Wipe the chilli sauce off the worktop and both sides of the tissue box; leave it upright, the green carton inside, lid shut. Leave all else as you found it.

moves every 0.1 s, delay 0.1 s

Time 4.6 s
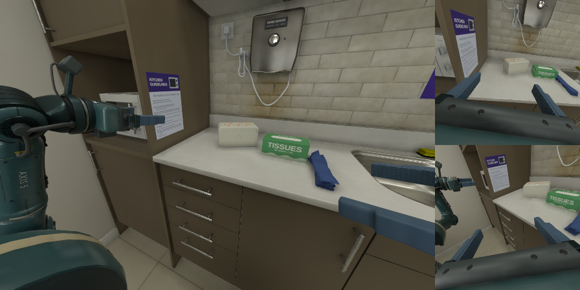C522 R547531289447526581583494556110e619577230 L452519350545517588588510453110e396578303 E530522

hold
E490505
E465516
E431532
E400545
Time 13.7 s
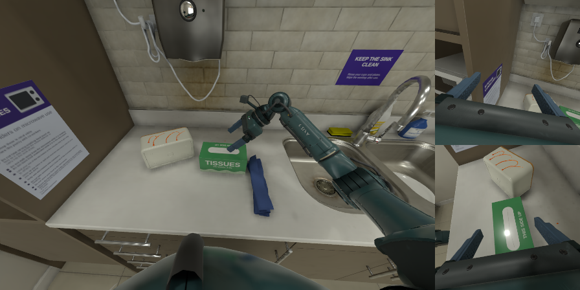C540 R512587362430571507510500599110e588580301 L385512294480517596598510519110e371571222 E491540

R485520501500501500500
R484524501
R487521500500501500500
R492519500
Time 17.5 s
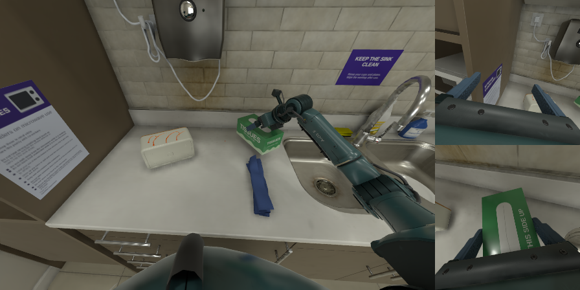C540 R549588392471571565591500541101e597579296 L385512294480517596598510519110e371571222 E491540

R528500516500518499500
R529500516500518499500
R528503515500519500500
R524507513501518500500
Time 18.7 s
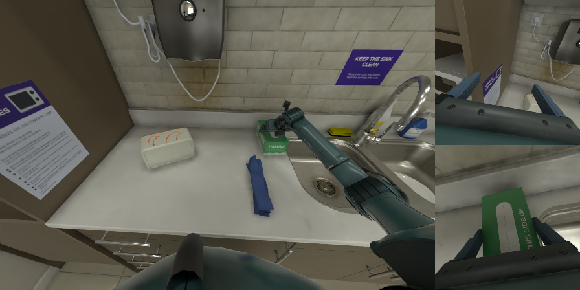C540 R569603403501570571600500498101e594582296 L385512294480517596598510519110e371571222 E491540

hold
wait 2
L500501501
L500502503499501500500
L500504507498503499500
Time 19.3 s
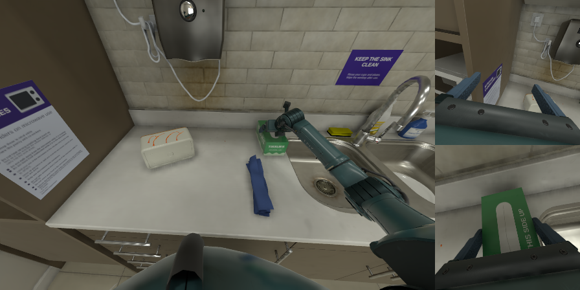C540 R569603403501570571600500498101e594582296 L385513294480517596598510518110e371571222 E491540

L499506510497505499500e502502507
L500508513496506499500e502503511
L500510516495507498500e501502510
L502512519494509498500e501502510
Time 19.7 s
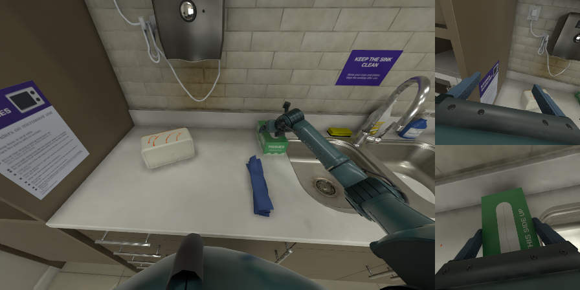C540 R569604403501570571600500498101e594582296 L385516300489523597599508509110e372573225 E491540

L503514522494511498500e502503512
L504515525493512498500e501503513
L507518527493513498500e502503515
L510519529493515498500e503503518
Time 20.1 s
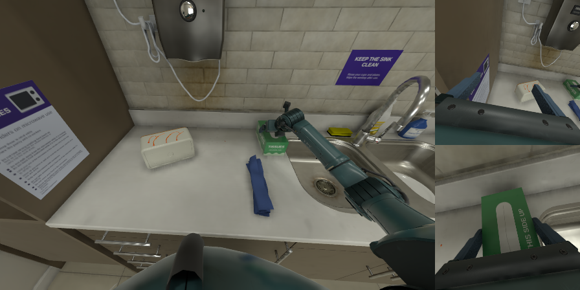C540 R569603403501570571600500498101e594582296 L387523310507533594599505491110e372574231 E491540

L512521532493516498500e504503520
R499504500 L515522533493517498500e504501521
L519523534493518498500e504500522
L522524534494518499500e505499523
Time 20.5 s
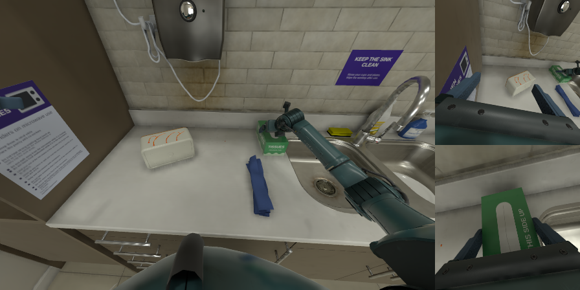C540 R569604403501570571600500498101e594582296 L395534326534543583593499463110e374574240 E491540

L525525534494518499500
L527525533494519499500
L528525532495519500500e505494525
L530526531496518501500e505492523
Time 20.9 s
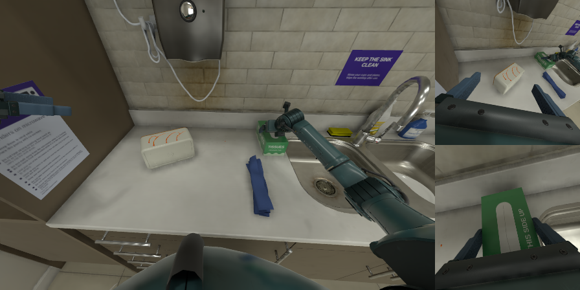C540 R569603403501570571600500498101e594582296 L406545340555550567579495439110e377573251 E491540

L530526529496517501500e506491523
L529526527496516501500e506489523
L527526525496515502500e506488522
L525525523497514503500e507487522
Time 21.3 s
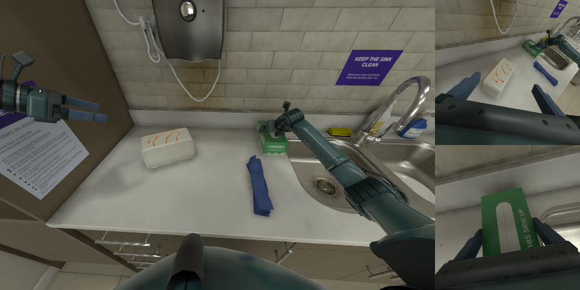C540 R569603403501570571600500498101e594582296 L417555350567554551564492424110e379568261 E491540

L522524521498512504500e507486520
L518524519498511504500e507486518
L515523517498509504500e506485517
L511521515498508505500e506485515
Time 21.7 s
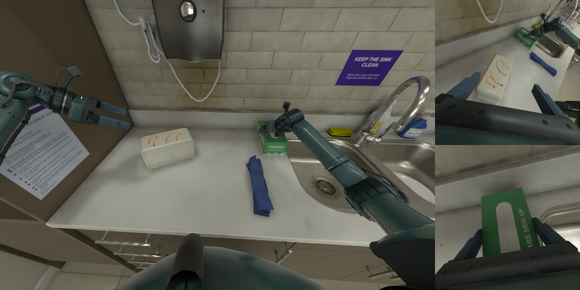C540 R569604403501570571600500498101e594582296 L426565358571559537551493414110e382562269 E491540

L507519514499507505500e506485514
L504517513500506505500e506486512
L501515511500504505500e505487511
L499512510500503505500e504486509
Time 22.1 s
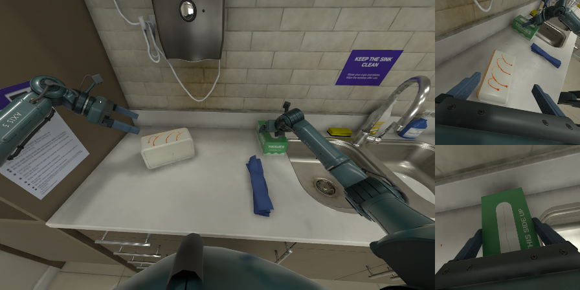C540 R569604403501570571600500498101e594582296 L428573364569566530543496410110e385556275 E491540

L497511509500503505500e504487507
L496509507500502504500e503489506
L496507506500501504500e503493505
L496505505501501503500e502494504
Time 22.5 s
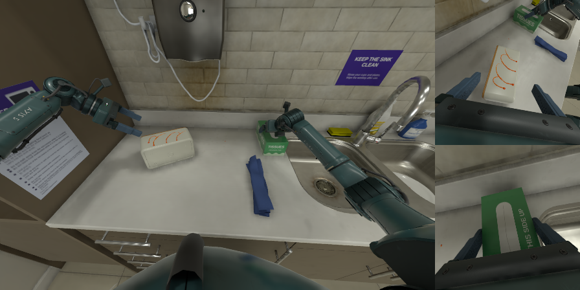C540 R569603403501570571600500498101e594582296 L426577367566570528540499408110e387551278 E491540

L497503504501501502500
hold
L499501501500500501500
hold
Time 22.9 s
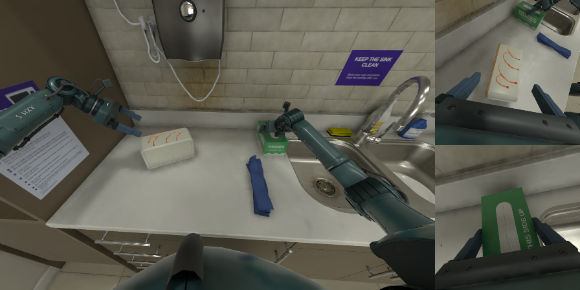C540 R569604403501570571600500498101e594582296 L425577368565571528539500408110e387550278 E491540

hold
R499505499499500500505 L500509501
R498506500499500500509 L501518501
R499504500 L501522500499500500500
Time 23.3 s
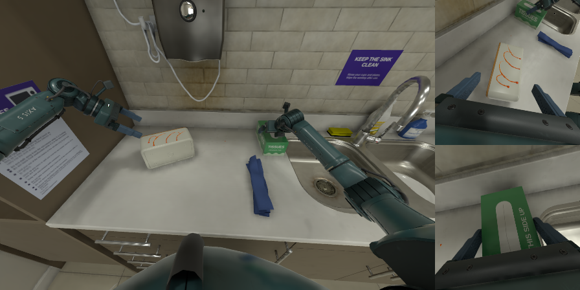C540 R569605403501571571600501498110e594583296 L425581368565571528539500408110e387552278 E491540

L500519500
L500512500
R500498500 L500504500
R500486500
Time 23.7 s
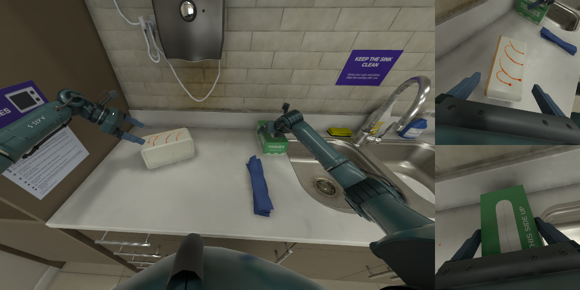C540 R569605403501571571600500498110e594583296 L425586368565571528539500408110e388554278 E491540

R499473500
R497468495
R495473488499498499500
R490485476498495499500e510502492
